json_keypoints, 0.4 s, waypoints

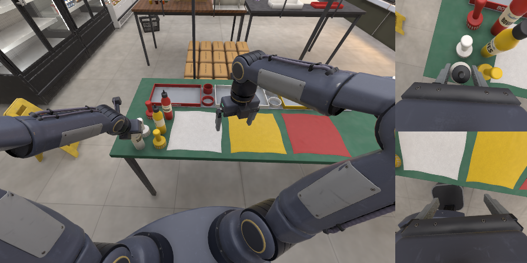R 383 -228 210, 0 0 -100, 0 -100 0, 110. L 516 158 110, 48 -5 -88, -12 -99 0, 50. Base. Head -13 52. Camera 46 -17 650, 60 -14 -79, -22 -98 0
{"right": {"points": [383.2, -227.9, 329.9, 382.9, -162.9, 209.9, 382.9, -292.9, 209.8]}, "left": {"points": [458.1, 164.6, 215.3, 511.8, 123.6, 110.2, 519.9, 193.1, 110.4]}, "base": [0.0, 0.0, 0.000], "head": [-0.222, 0.907]}

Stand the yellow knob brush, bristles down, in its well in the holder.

{"right": {"points": [383.4, -221.8, 328.2, 384.4, -161.6, 208.4, 385.0, -281.6, 208.1]}, "left": {"points": [458.3, 163.8, 221.3, 512.5, 126.8, 116.2, 519.7, 188.0, 116.5]}}
